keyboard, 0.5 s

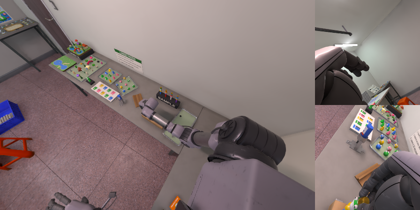R -120 819 428, 0 100 -1, -70 1 72, 8, tips 14 34 124, 21 58 126, 5 57 125, -12 42 57, -28 39 52. L -378 599 -125, -77 61 19, 58 79 -19, 96, tips 15 12 123, 26 -105 124, 5 -106 125, -16 -106 122, -40 -102 103. Base. Camera 983, 0 87 50, 100 0 0

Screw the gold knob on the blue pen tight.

R> a1 e56 x8 ring 0 2 -1
